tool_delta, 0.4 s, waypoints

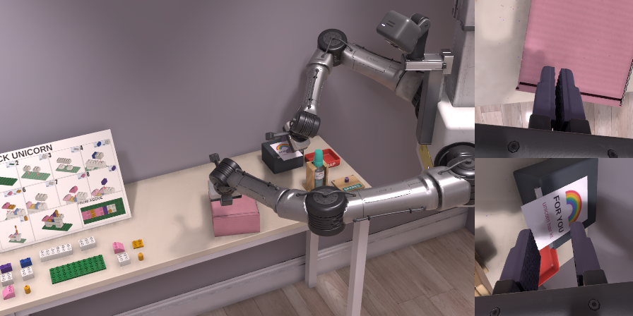R 137 1135 1812, -26 77 58, -33 -63 70, 32. L -84 1147 1526, -8 86 50, 99 0 16, 4. Base. Camera 1281, -2 55 84, 100 4 0

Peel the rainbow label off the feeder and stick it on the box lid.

R495502502499499504500 L500499500498498504498 B500500500
